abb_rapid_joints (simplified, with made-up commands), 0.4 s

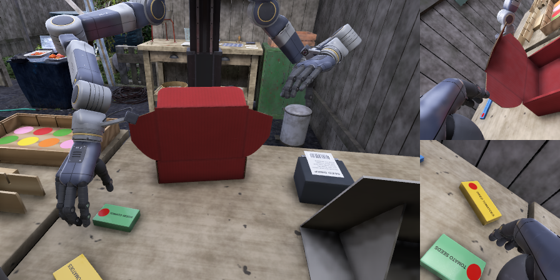R joints 40 76 -105 61 57 -39 55, 664 -265 53, 3 10 -99, 98 -20 1, 92, tips 15 -7 124, 21 100 126, 4 100 125, -13 101 122, -28 99 105. L joints 90 49 -73 108 98 -71 -58, 436 249 216, 34 -27 -90, -43 81 -40, 96, tips 15 13 123, 21 -106 124, 4 -107 126, -13 -107 121, -28 -104 102. Torso joints 587. Base. Camera 1078 -40 445, -87 6 -49, 5 100 2
T_ROB_R: MoveAbsJ [39.7,75.7,-105.3,61.1,56.5,-38.8,54.8], v10, fine, tool0;
T_ROB_R: g_MoveTo 91.9;
T_ROB_R: Set_thumb [15.3,-6.7,124.1];
T_ROB_R: Set_index [21.1,100.2,125.7];
T_ROB_R: Set_middle [3.8,100.1,125.2];
T_ROB_R: Set_ring [-12.6,101.0,121.9];
T_ROB_R: Set_little [-27.6,98.9,105.2];
T_ROB_L: MoveAbsJ [90.3,49.3,-73.3,107.7,98.1,-71.2,-58.3], v10, fine, tool0;
T_ROB_L: g_MoveTo 96.0;
T_ROB_L: Set_thumb [14.6,12.7,122.8];
T_ROB_L: Set_index [21.1,-105.6,124.3];
T_ROB_L: Set_middle [3.9,-106.7,125.6];
T_ROB_L: Set_ring [-12.5,-107.1,121.5];
T_ROB_L: Set_little [-28.4,-104.3,102.3];
Set_torso [587.1];
Set_base [0.0,0.0,0.0];

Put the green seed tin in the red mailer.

T_ROB_R: MoveAbsJ [39.8,74.6,-103.8,61.2,58.8,-36.0,51.7], v50, fine, tool0;
T_ROB_R: Set_thumb [15.4,-6.3,124.8];
T_ROB_R: Set_index [21.1,100.1,125.7];
T_ROB_R: Set_middle [3.9,100.2,125.1];
T_ROB_R: Set_ring [-12.4,100.7,121.9];
T_ROB_R: Set_little [-27.7,100.5,104.2];
T_ROB_L: Set_thumb [14.6,12.9,123.4];
T_ROB_L: Set_index [21.3,-105.3,124.1];
T_ROB_L: Set_middle [4.5,-106.1,125.0];
T_ROB_L: Set_ring [-12.4,-106.5,121.6];
